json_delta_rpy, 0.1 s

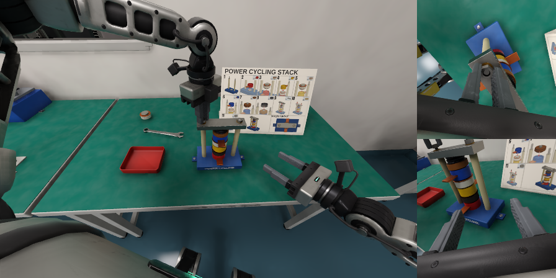R 413 -97 134, 57 80 -18, 82 -58 0, 68. L 449 147 221, 1 0 -100, 91 -41 0, 16. Base. Head 17 46. Camera 117 24 490, 66 21 -72, 30 -95 0

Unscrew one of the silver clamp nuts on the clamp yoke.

{"left": {"rotation": {"roll": 0.0, "pitch": 0.0, "yaw": 11.6}, "grip": 0.00}}
